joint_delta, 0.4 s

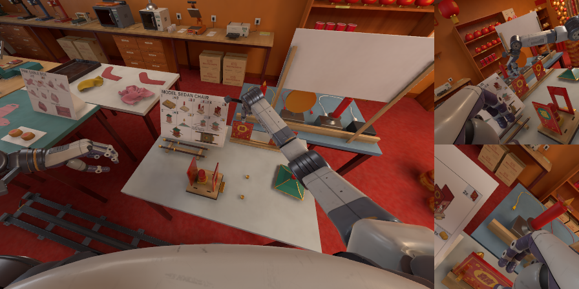R joints 52 12 -39 66 15 -76 41, 727 -143 996, -1 1 -100, 98 -19 -1, 23, tips 15 28 125, 24 66 126, 7 65 125, -10 41 66, -22 39 59. L joints -29 53 41 117 116 -72 -41, 371 351 1117, 10 -47 -88, -64 64 -42, 23, tips 15 -28 124, 24 -66 125, 6 -66 126, -10 -40 66, -21 -39 60. Torso joints 820. Base. Head 0 51. Camera 126 0 1525, 63 0 -78, 0 -100 0

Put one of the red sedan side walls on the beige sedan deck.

R512481499440470526529499t500500500i500501500m500500500r500500499l500500500 L500500500500500500500501t500501500i500500500r500500499l501500499
